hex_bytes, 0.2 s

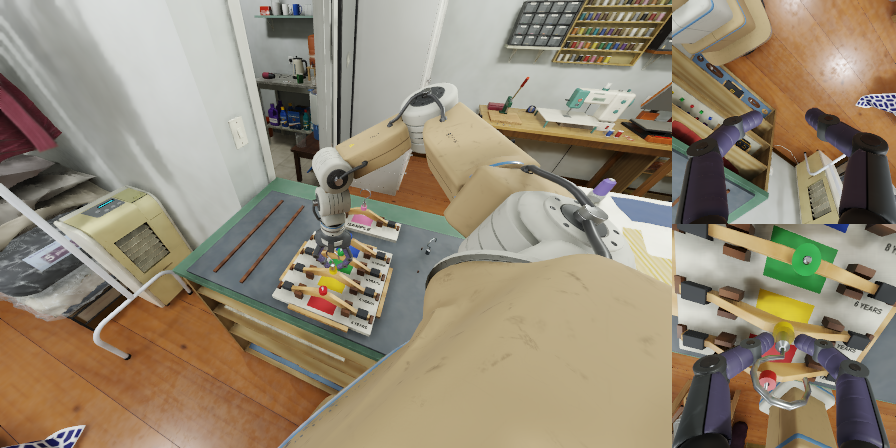R -7 532 395, 0 100 0, 99 0 -12, 19, tips 0 -18 146, 0 18 146. L -433 422 -31, 0 100 -1, -91 0 -42, 41, tips 0 29 146, 0 -29 146. Base. Head -48 43. Camera 649, 0 68 73, 100 0 0

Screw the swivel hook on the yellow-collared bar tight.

7FC7FD8028008007E8E7F80080C800800800800800800800800800800AC3800800800800800800800800800800800
